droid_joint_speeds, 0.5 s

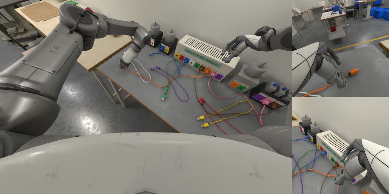R joints 106 107 -115 116 -95 36 -124, 530 -392 1048, 9 33 -94, 96 -26 0, 13, tips 16 30 122, 18 71 123, 7 47 80, -11 44 71. L joints 90 20 -109 48 -80 104 15, 654 154 877, 23 33 -91, 83 -56 0, 13, tips 16 -30 122, 18 -71 124, 6 -47 80, -11 -43 71. Torso joints 711. Base. Head 0 62. Camera 120 -2 1391, 47 0 -88, 0 -100 0

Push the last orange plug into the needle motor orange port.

[0.00, 0.00, 0.00, 0.00, 0.00, 0.00, 0.00, 0.88, 0.000, 0.000, 0.000, 0.000, 0.000, 0.000, 0.000, 0.000, 0.000, 0.000, 0.000, 0.000, -0.17, -0.10, -0.05, -0.47, -0.01, -0.02, -0.17, 0.87, 0.000, 0.000, 0.000, 0.000, 0.000, 0.000, 0.000, 0.000, 0.000, 0.000, 0.000, 0.000, 0.000, 0.000, 0.000, 0.000, 0.00, 0.00]
